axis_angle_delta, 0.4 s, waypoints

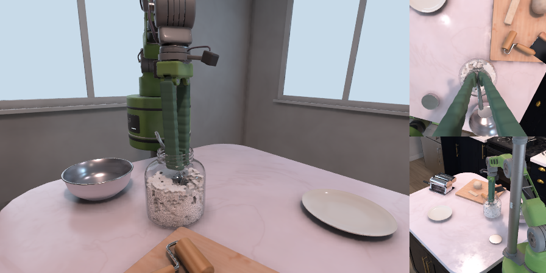R 372 677 138, -1 3 -100, 90 44 1, 6. Camera 643 1085 324, -63 -73 -26, -76 65 2

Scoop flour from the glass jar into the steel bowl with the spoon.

position: -0.1 0.1 -0.4; rotation: -0.93 -0.34 -0.12 0.3; gripper: 0.0
